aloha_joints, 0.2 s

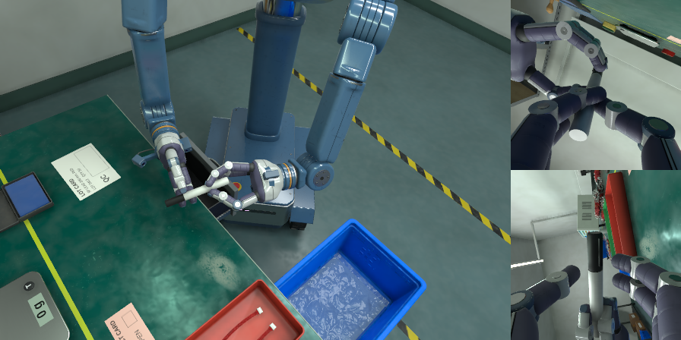R joints 97 10 91 144 -83 10, 677 -178 866, 89 45 -5, -10 10 -99, 33, tips 0 -25 145, 12 24 146, -12 25 146. L joints 83 -14 53 125 -75 133, 666 -120 872, 40 -91 7, 87 35 -34, 0, tips 0 5 141, 12 2 142, -12 -13 147. Torso joints 730. Camera 1067 -60 1461, -62 3 -78, -7 99 9
[1.456, -0.247, 0.931, 2.179, -1.307, 2.313, 0.00, 0.000, 0.005, 0.141, 0.012, 0.002, 0.142, -0.012, -0.013, 0.147, 1.692, 0.167, 1.592, 2.510, -1.444, 0.166, 0.26, 0.000, -0.025, 0.145, 0.012, 0.024, 0.146, -0.012, 0.025, 0.146, 0.730]

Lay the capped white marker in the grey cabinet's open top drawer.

[1.455, -0.248, 0.929, 2.179, -1.305, 2.314, 0.00, 0.000, -0.013, 0.131, 0.012, 0.011, 0.137, -0.012, 0.012, 0.135, 1.698, 0.134, 1.618, 2.547, -1.466, 0.183, 0.27, 0.000, -0.025, 0.145, 0.012, 0.025, 0.146, -0.012, 0.025, 0.146, 0.730]
